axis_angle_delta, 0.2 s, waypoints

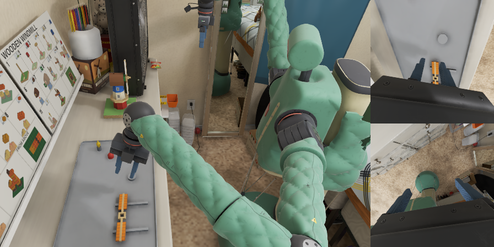R 493 -226 1239, 0 0 -100, 0 -100 0, 110. L 648 493 1068, 24 11 -96, -97 1 -24, 36. Base. Camera 404 1045 1714, 9 -79 -61, -99 -15 5

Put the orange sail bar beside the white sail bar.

right position: 0.0 0.0 0.0
left position: -0.8 4.0 -0.6; rotation: -0.74 0.44 0.51 8.9
base: 0.0 0.0 0.0
